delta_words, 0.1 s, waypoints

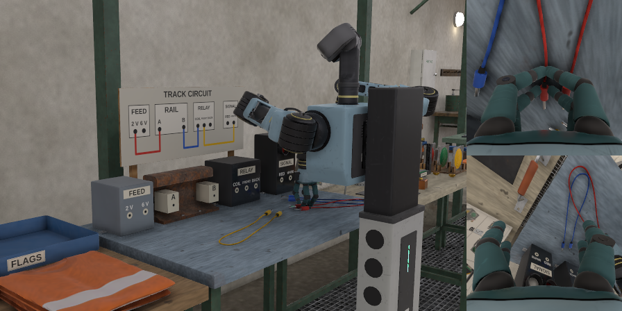R 434 248 2083, 0 100 0, -12 0 -99, 112, tips 19 -66 131, 19 66 131, -19 66 131, -19 -66 131. L 265 454 1878, 0 100 0, 39 0 -92, 0, tips 19 7 127, 19 -3 126, -19 -11 129, -19 12 129. Base. Camera 467, 0 14 99, 100 0 0

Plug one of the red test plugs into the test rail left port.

R right 0 tipaway 0t500500500i500500500m500500500r500500500 L away 1 ccw 1t500478487i500530475m500539470r500460470
